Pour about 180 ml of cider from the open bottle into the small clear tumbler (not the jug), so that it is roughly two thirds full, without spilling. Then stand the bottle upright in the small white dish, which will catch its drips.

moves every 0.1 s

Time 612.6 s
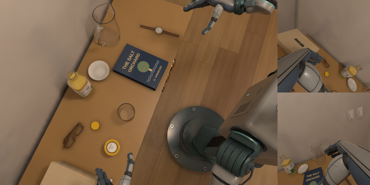C575 R553666362432559457443494582093t515490622i521603619m504605623r487605619l472601598e682664381 L481661237486552585585462537093t515510622i521397619m504395623r487394619l472398598e548700178

hold
hold
L498500503499503500500
L496500507499507499500
L494500512498511498500e495487498
L491500517498515498500e493481498
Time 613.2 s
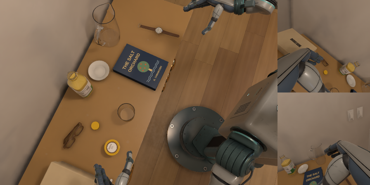C575 R553666362432559457443494582093t515490622i521603619m504605623r487605619l472601598e682665381 L480661240495553585587461530093t515510622i521397619m504395623r487394619l472398598e546697178

L489500522498518498500e490479500
L486500526499521498500e486477503
L483501530500523498500e482473506
L480503534502524499500e480474509
L476504537505524500500e476474513
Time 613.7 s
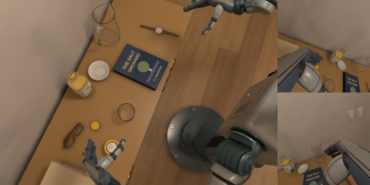C575 R553666362432559457443494582093t515490622i521603619m504605623r487605619l472601598e682664381 L473661254530554579591458493093t515510622i521397619m504395623r487394619l472398598e538683180

L472507540508523501500e474477519
L468511542510521502500
L464517543512517504500
L461523543513513505500e472491530
L460530542514509505500e473499533
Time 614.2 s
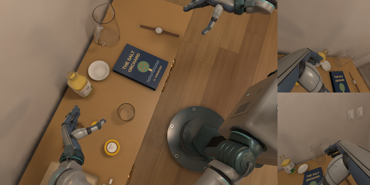C575 R553666362432559457443494582093t515490622i521603619m504605623r487605619l472601598e682664381 L457668277556542571583468454093t515510622i521397619m504395623r487394619l472398598e523673195

L459538540513505506500e475506535
L459544536512501507500
L461549532510498508500
L465552528508495508500
L469553522505493507500
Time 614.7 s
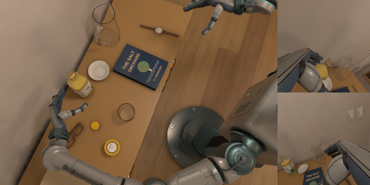C575 R553666362432559457443494582093t515490622i521603619m504605623r487605619l472601598e682664381 L436692296554534577584489447093t515510622i521397619m504395623r487394619l472398598e511678214

L475550516503493507500
L480546512502494506500
L485539508501494505500
L489530505500495504500
L493520503499496503500
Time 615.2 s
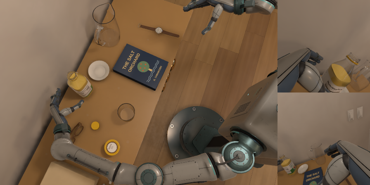C575 R553666362432559457443494582093t515490622i521603619m504605623r487605619l472601598e682665381 L426714302542536583589499455093t515510622i521397619m504395623r487394619l472398598e509687225

L497509502
hold
hold
L503506509
L507512519
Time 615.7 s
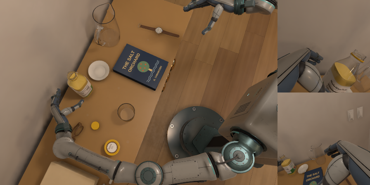C575 R553666362432559457443494582093t515490622i521603619m504605623r487605619l472601598e682665381 L425717304540538584590500457093t515510622i521397619m504395623r487394619l472398598e509688226

L511517526
L513518529
L512516528
L511514524
L508511518
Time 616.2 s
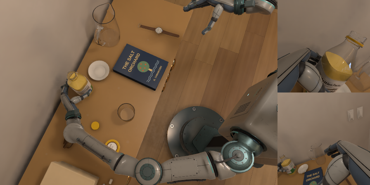C575 R553666362432559457443494582093t515490622i521603619m504605623r487605619l472601598e682665381 L432726318540538583590500457093t515510622i521397619m504395623r487394619l472398598e509691228

L506508513
L504505508
hold
hold
hold
Lt500495500m500505500r500505500l500503502
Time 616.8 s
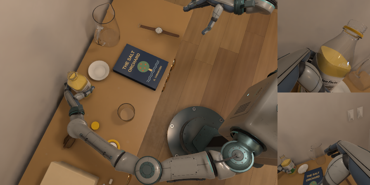C575 R553666362432559457443494582093t515490622i521603619m504605623r487605619l472601598e682665381 L433728321540538584590500457093t515510622i521396619m504395623r487395619l472398598e509692229

hold
Lt500495500m500505500r500505500l500503502
Lt500496500m500505500r500504500l500503502
Lt500495500m500505500r500505500l500504502
Lm500505500r500504500
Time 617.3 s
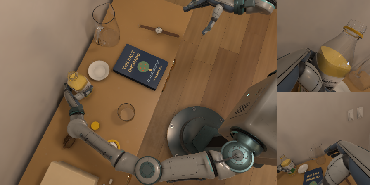C575 R553666362432559457443494582093t515490622i521603619m504605623r487605619l472601598e682665381 L433728321540538584590500457087t515502622i521396619m504404623r488403620l472404601e509692229

Lt500495500m500505500r500504500l500504502
Lt500495500m500505500r500504500l500504502
Lm500505500r500504500l500504502
Lt500501500m500505500r500504500l500504502
Lm500505500r500504500l500504501
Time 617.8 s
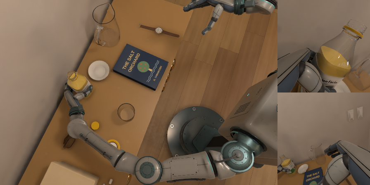C575 R553666362432559457443494582093t515490622i521603619m504605623r487605619l472601598e682665381 L433728321540538584590500457081t515499622i521396619m504411623r488409620l472410604e509692229

Lm500505500r500504500l500504501
Lm500505500r500504500
Lm500501500r500504500l500499500
Lt500485500i500507502m500504499r500498500l500495498
Lt501469498i500515504m500508499r500497500l500497499
Lt502458493i499520504m500512498r500498500l500499500
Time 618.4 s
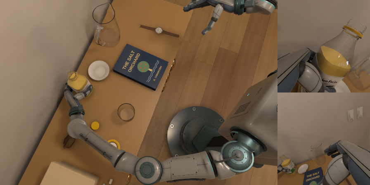C575 R553666362432559457443494582093t515490622i521603619m504605623r487605619l472601598e682665381 L433728321540538583590500457072t515496622i521402621m504414623r488410620l472409603e509692229

Lm500513498r500503500l500497499
L500496500500501501500t502460491i500516503m500516498r500505500l500499499
L501488499500502504500t502461491i500512502m500516498r500505500l500501500
L502482497500503507500m501516497r500505500l501500500
L503479495500505509500t505464491i500508501l500496499
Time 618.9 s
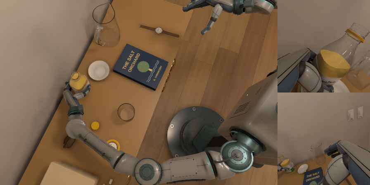C575 R553666362432559457443494582093t515490622i521603619m504605623r487605619l472601598e682665381 L434725321541541582588505453060t512490623i520412623m504417623r488414620l472408603e509691228

L506480493500507511500
L508482491500508513500t507464490r500503500l499500500
L509486490500509515500
L509489489499510516500i500506500r500501500
L511493489499510516500
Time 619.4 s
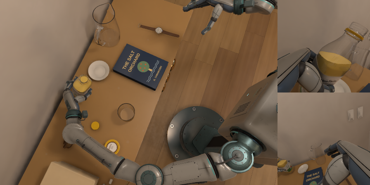C575 R553666362432559457443494582093t515490622i521603619m504605623r487605619l472601598e682665381 L438719315542552575575526440060t514489623i520411623m504418622r488415620l472407603e509689224

L511494489499510515500
L512497490499511515500l500499500
L511498490500510515500
L511500490500510516500
L511501491499510515500r499500500l501501500
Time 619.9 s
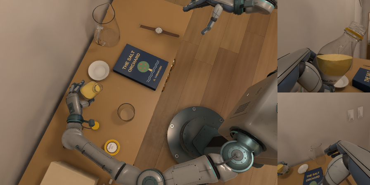C575 R553666362432559457443494582093t515490622i521603619m504605623r487605619l472601598e682665381 L444719310538564567552545427060t515490623i520411623m504418622r488415620l472406602e510689220

L512501491499510515500
L512503491499510515500i501505501m500514498l500501500
L511504491499510516500t503464490r501500500l500498499
L511505493499510516500l500496499
L511505493499509515500
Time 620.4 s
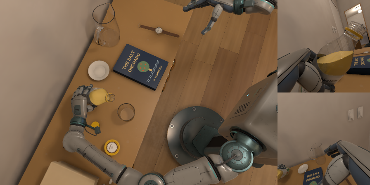C575 R553666362432559457443494582093t515490622i521603619m504605623r487605619l472601598e682665381 L449723306530575560523555420060t516490623i520411623m504418623r488415620l472405602e511689217

L510505494499509513500
L508505495500508512500e502505498
L506505496500506510500t502464490r500501500l500502501
L505503497499505508500
L504501498499503505500
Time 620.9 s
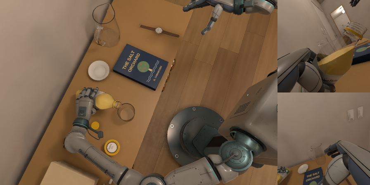C575 R553666362432559457443494582093t515490622i521603619m504605623r487605619l472601598e682664381 L452727303522580556503557418060t516490623i520411623m504418623r488415620l472405602e512691215

L503500499500502503500t501464490i501505500r500499500l500502501
hold
hold
Li501504501r500502500l500502501
hold
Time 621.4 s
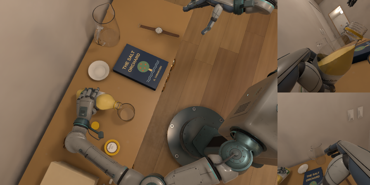C575 R553666362432559457443494582093t515490622i521603619m504605623r487605619l472601598e682664381 L453727303522580556502557418061t516490623i521411623m504418623r488415620l472408603e512691215

L500497499500500501500
Lt500464491r500499500l500502501
hold
L501497500
L499498498500500502500t501464490r500502500l500502501
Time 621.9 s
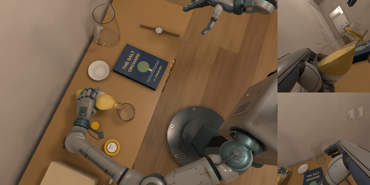C575 R553666362432559457443494582093t515490622i521603619m504605623r487605619l472601598e682664381 L453727303521580556501557418061t515490623i522410623m504418623r488414620l473410604e512691215

L495500495501499504500
L493501494502499506500t503459487i499519500m501518496r500505500l500502501
L494500497503499509500t504458486r500505500l500502501
L497497500503500510500
L499494500503500509500t503457485i500513500m500519496r500505500l500502501
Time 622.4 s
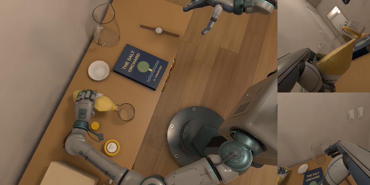C575 R553666362432559457443494582093t515490622i521603619m504605623r487605619l472601598e682664381 L449728302510580560494560420057t517490623i521418623m504419623r488417620l473413605e513691214

L500492500503500509500
L500492499502500507500
L500492499502500506500t502456485i500514500m501519496r500505499l500502501
L501493499502500505500
L501494499501500504500t501455484m501519496r500506499
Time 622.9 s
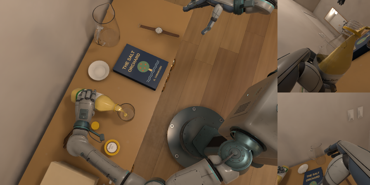C575 R553666362432559457443494582093t515490622i521603619m504605623r487605619l472601598e682664381 L449726302501578563487563423056t519491623i521418623m504421623r488420619l473416606e514691211

L501494500501500503500i500514500l500502501
L500494500501500502500
L500495499500500502500
L501496499500500502500r500505500l500502500
hold
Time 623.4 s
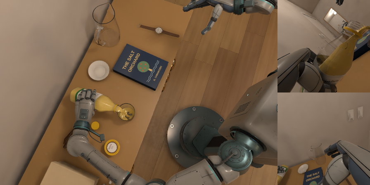C575 R553666362432559457443494582093t515490622i521603619m504605623r487605619l472601598e682664381 L448724302498577564485563424056t519492624i521419624m504422623r487421619l473419606e514690210

hold
Lt501452483i500514499m500518496r500505499l499501501
Ll500503501
hold
Lt500452482i500515499m501519495l500501500
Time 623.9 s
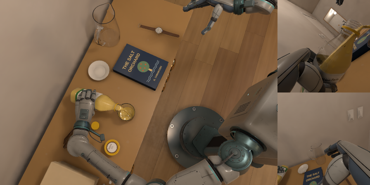C575 R553666362432559457443494582093t515490622i521603619m504605623r487605619l472601598e682664381 L448724302498577564485563424055t521491624i520420623m503422624r487422619l473422607e514691210

Ll500502500
hold
hold
Lt499451482i500516499m501521495l500502500
L501496500
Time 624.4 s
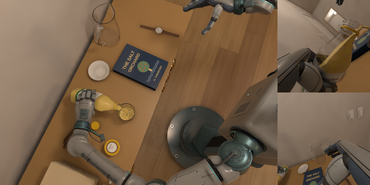C575 R553666362432559457443494582093t515490622i521603619m504605623r487605619l472601598e682664381 L448724302498577564485563424055t522491624i520420623m503422624r487422619l473424607e514691210

hold
hold
hold
hold
hold
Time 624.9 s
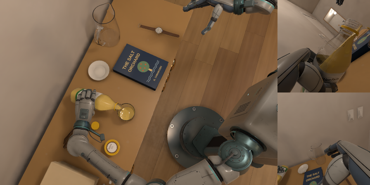C575 R553666362432559457443494582093t515490622i521603619m504605623r487605619l472601598e682664381 L449724303498577564485563424055t522491624i520420623m503422624r487422619l473425607e514690210

hold
hold
hold
hold
hold
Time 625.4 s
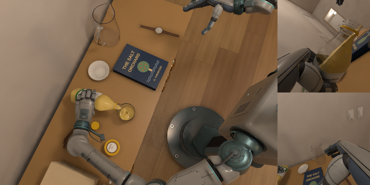C575 R553666362432559457443494582093t515490622i521603619m504605623r487605619l472601598e682664381 L449724303498577564485563424055t522491624i520420623m503422624r487422619l473425607e514690210

L501497499500500501500
L501496499501500502500
L501495499501500502500
L501495499500500502500
L501495499500500502500
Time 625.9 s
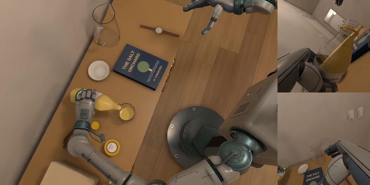C575 R553666362432559457443494582093t515490622i521603619m504605623r487605619l472601598e682664381 L449723302496576565483563424055t522491624i520420623m503422624r487422619l473425607e514690210

L501495499501500502500
L501495499501500502500
L501496500500500502500
L501496500
hold
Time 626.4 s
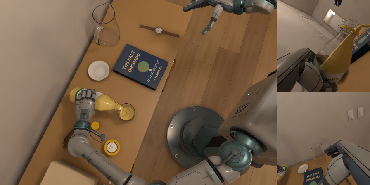C575 R553666362432559457443494582093t515490622i521603619m504605623r487605619l472601598e682664381 L448722302494576565482563425055t522491624i520420623m503422624r487422619l473425607e515690209

hold
hold
hold
hold
hold
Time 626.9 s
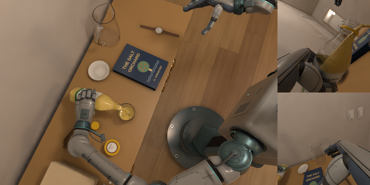C575 R553666362432559457443494582093t515490622i521603619m504605623r487605619l472601598e682664381 L449722302494576565482563425055t522491624i520420623m503422624r487422619l473425607e515690209

hold
hold
hold
hold
hold
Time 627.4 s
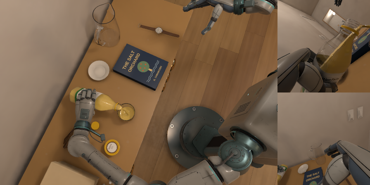C575 R553666362432559457443494582093t515490622i521603619m504605623r487605619l472601598e682664381 L449722303494576565482563425055t522491624i520420623m503422624r487422619l473425607e515690209

hold
L501497499500500501500
L501496499501500502500
hold
L501495499500500502500
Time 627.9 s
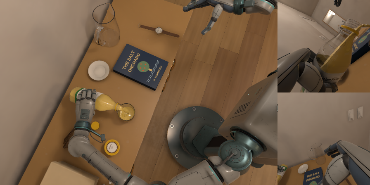C575 R553666362432559457443494582093t515490622i521603619m504605623r487605619l472601598e682664381 L449722302493575566481564425055t522491624i520420623m503422624r487422619l473425607e515690208

L501495500500500502500
L501495500501500502500
L501496499
L501496499500500501500
L501496499500500501500
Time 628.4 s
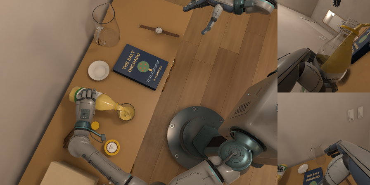C575 R553666362432559457443494582093t515490622i521603619m504605623r487605619l472601598e682664381 L449721303491574566479564426055t522491624i520420623m503422624r487422619l473425607e515690208

hold
hold
hold
hold
hold
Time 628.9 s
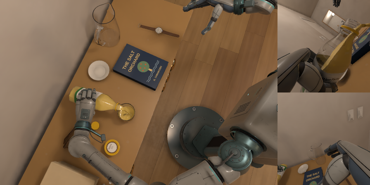C575 R553666362432559457443494582093t515490622i521603619m504605623r487605619l472601598e682664381 L449720302491574567479564426055t522491624i520420623m503422624r487422619l473425607e515689208

hold
hold
hold
hold
hold
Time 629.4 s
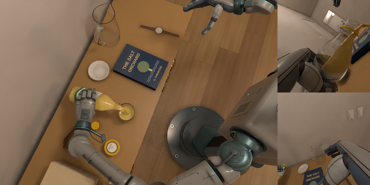C575 R553666362432559457443494582093t515490622i521603619m504605623r487605619l472601598e682664381 L449720302491574567479564426055t522491624i520420623m503422624r487422619l473425607e515689208

hold
L501498500500500501500
hold
L500497499
L500497499500500501500
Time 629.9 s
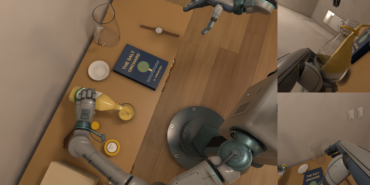C575 R553666362432559457443494582093t515490622i521603619m504605623r487605619l472601598e682664381 L448720302490574567478564426055t522491624i520420623m503422624r487422619l473425607e515689208

L501497499
hold
L501497499
L501497500501500501500
hold
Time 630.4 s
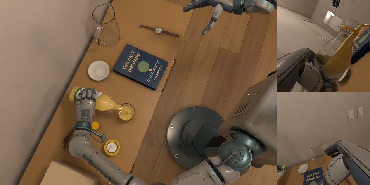C575 R553666362432559457443494582093t515490622i521603619m504605623r487605619l472601598e682664381 L449720303490573567478564427055t522491624i520420623m503422624r487422619l473425607e515689207

L501497499500500501500
hold
hold
L500502500499500497500
L500507500497500492500
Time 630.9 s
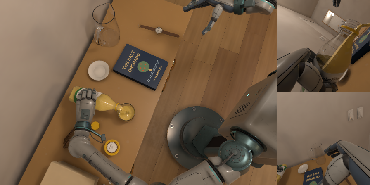C575 R553666362432559457443494582093t515490622i521603619m504605623r487605619l472601598e682664381 L449721302492574566480564426055t522491624i520420623m503422624r487422619l473425607e515689208

L500512500495500488500
L501514500494500486500
L502513499494500484500
L503509499494500483500
L504498501494499483500
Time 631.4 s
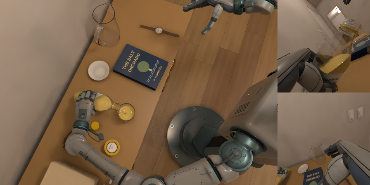C575 R553666362432559457443494582093t515490622i521603619m504605623r487605619l472601598e682664381 L450728302515580558498559419055t522491624i520420623m503422624r487422619l473425607e512691214

L504487505496497484500
L502481512498493484500
L500480520500490485500
L499480524501489485500
L499481525502489485500
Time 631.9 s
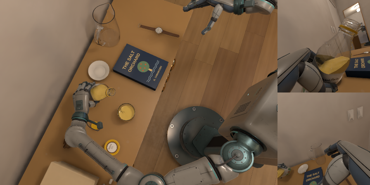C575 R553666362432559457443494582093t515490622i521603619m504605623r487605619l472601598e682664381 L451719311530574560528554420055t522491624i520420623m503422624r487422619l473425607e511688216

L499483525502489485500e499502504
L499485524502489485500e498501505
L499487524502489485500
L499488524501488485500
L500491523501488486500
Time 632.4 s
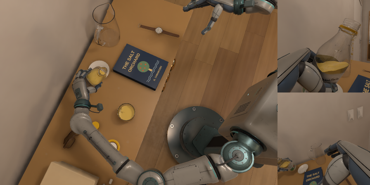C575 R553666362432559457443494582093t515490622i521603619m504605623r487605619l472601598e682664381 L450713325537563569558542431055t522491624i520420623m503422624r487422619l473425607e510687219

L500492522502489486500
L500495521502489485500
L500497522501489485500
L500499521501489485500
L500500519501489485500
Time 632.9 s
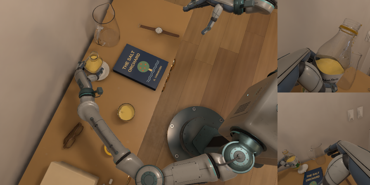C575 R553666362432559457443494582093t515490622i521603619m504605623r487605619l472601598e682664381 L450712337538550578581524446055t521491624i520420623m503422624r487422619l473424607e509685223

L501504519501488485500
L501506517501489485500
L501510514501490487500
L501511511501491489500
L501512506501494491500
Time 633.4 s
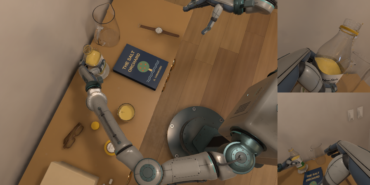C575 R553666362432559457443494582093t515490622i521603619m504605623r487605619l472601598e682664381 L450716346534539586593502462055t521491624i520420623m503422624r487422619l473424607e508683228

L501510503500496494500
L501506501
L500500500500499500500
hold
L500498499500500500500
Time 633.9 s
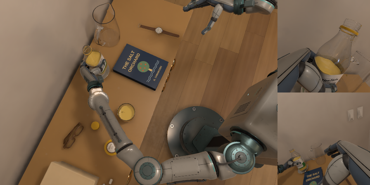C575 R553666362432559457443494582093t515490622i521603619m504605623r487605619l472601598e682664381 L451719347533538587594499465054t520490624i520420623m503422624r487422619l473424607e508684229

hold
L501498499
hold
hold
hold
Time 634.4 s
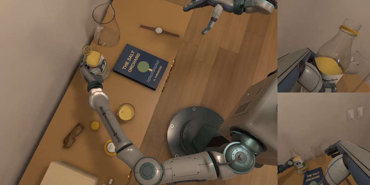C575 R553666362432559457443494582093t515490622i521603619m504605623r487605619l472601598e682664381 L451719346533538587594499465054t520490624i520420623m503422624r487422619l473424607e508684228

hold
hold
hold
hold
L500499500
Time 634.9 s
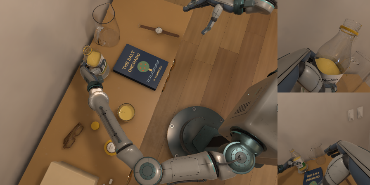C575 R553666362432559457443494582093t515490622i521603619m504605623r487605619l472601598e682664381 L451719346533538587594499465054t520490624i520420623m503422624r487422619l473424607e508684228

L499501500499500501500
L499502499497500503500
L498502499497500504500
L499503500498500504500
L499504500498500503500
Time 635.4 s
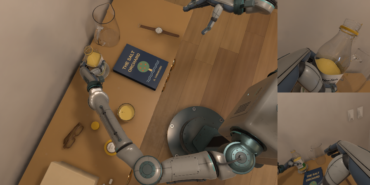C575 R553666362432559457443494582093t515490622i521603619m504605623r487605619l472601598e682664381 L450722346531543585593503465054t520490624i520420623m503422624r487422619l473424607e508684229

L500503500498500503500
L500503499
L501504499
L501504499
L501502500
